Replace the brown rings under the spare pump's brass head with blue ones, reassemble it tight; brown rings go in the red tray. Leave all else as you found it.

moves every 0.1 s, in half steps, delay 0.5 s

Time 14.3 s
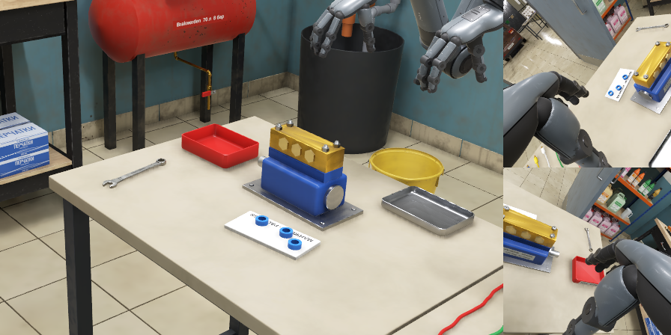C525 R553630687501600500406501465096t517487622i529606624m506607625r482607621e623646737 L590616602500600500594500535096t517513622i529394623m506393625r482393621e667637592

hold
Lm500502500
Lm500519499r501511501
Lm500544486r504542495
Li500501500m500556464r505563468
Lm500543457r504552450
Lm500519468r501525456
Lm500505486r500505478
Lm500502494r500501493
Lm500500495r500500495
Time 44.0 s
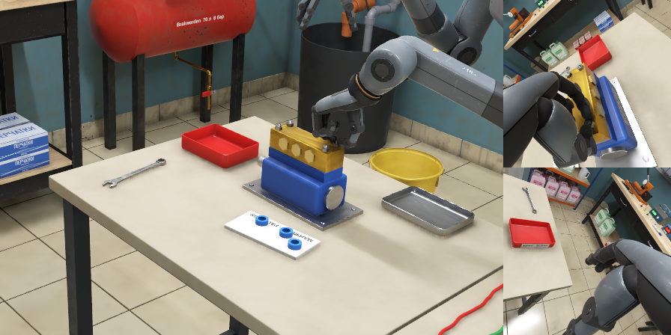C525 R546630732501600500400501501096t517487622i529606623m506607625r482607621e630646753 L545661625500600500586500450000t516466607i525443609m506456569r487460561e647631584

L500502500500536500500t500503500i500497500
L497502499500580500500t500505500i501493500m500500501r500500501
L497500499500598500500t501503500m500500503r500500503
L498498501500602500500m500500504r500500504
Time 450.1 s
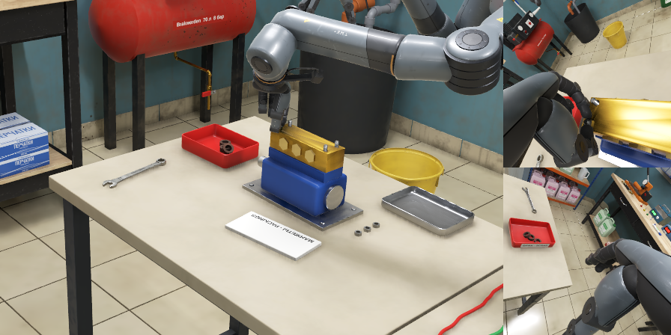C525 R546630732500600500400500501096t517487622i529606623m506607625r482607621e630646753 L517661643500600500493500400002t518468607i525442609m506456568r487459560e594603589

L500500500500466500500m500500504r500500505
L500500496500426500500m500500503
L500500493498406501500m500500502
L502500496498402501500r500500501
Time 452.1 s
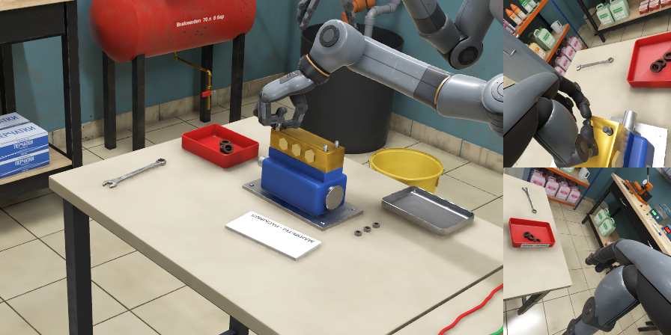C525 R547630732501600500400501501096t517487622i529606623m506607625r482607621e630645753 L517661642500600500600500490002t518468607i525442609m506456572r487460565e613621586

L498502501502602499500t500497499i499504498
L498502501503602501500t500501500i500499500
L499502503503580501500
L499502503502542499500t500503500i500498500
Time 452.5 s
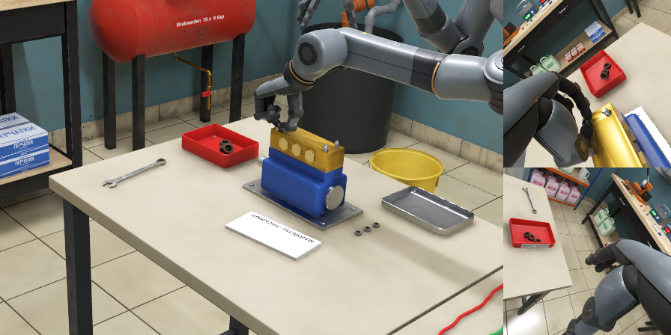C525 R547630732500600500400500501096t517487622i529606623m506607625r482607621e630645753 L517661643500600500567500426001t518467606i525443609m506456570r487459563e609608578

Lt500503500i500498500
L502500499500502500500t500504501i500497500
Li500496500
Lt500501501i500496500m500500501r500500501
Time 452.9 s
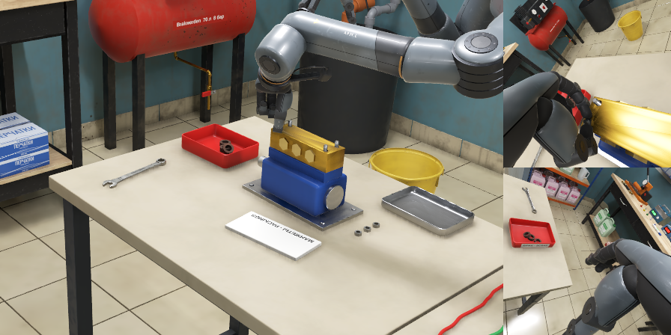C525 R547630732500600500400500501096t517487622i529606623m506607625r482607621e630645753 L517661643500600500508500400001t518467606i525442609m506456570r487459563e597604586

Lm500500503r500501503
L500500500500478500500m500500504
L499500498499438498500r500501503
L501500495497410499500
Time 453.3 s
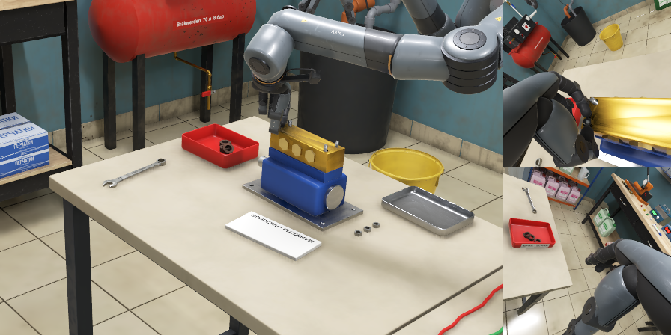C525 R546630732501600500400501501096t517487622i529606623m506607625r482607621e630645753 L517661643500600500490500401007t517471607i525439609m506456570r487459563e593603590

L503500493498402501500
L503500498501402502500e562526467
L500500500501404502500e558550491
L500500500501404502500t500496500i500505500m500500501
